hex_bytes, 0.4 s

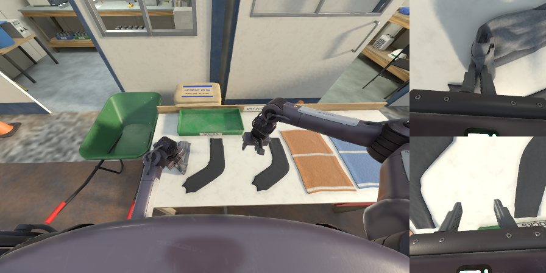R 236 618 366, 0 100 9, -100 0 3, 55. L -148 695 306, 5 100 4, 57 -6 82, 9. Base. Head 0 54. Camera 1576, 0 81 58, 100 0 0

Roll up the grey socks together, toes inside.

8008008008008008007F884090C7C3A797E960EF48800800800800800
